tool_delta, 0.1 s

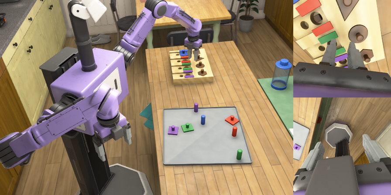R -163 742 678, 0 100 0, -77 0 -63, 94. L 208 979 1604, 0 100 0, 82 0 -57, 29. Base. Camera 1082, -5 62 78, 100 8 0

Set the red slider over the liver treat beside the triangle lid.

R500500500500500500500 L453554500500499500500
